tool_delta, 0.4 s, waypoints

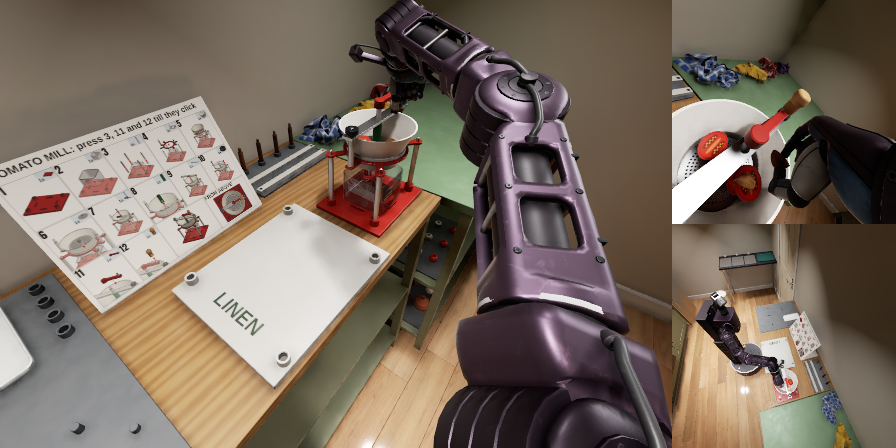R 137 266 662, 3 100 3, 45 -4 89, 5, tips 15 26 90, 15 49 92, 5 37 54, -8 35 49, -18 34 44. Base. Head -37 42. Camera 528, 0 67 74, 100 0 0

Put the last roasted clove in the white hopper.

R490526521491489499495t500505498i501496498m500500501r500500500l500500500 B500500499 E500500
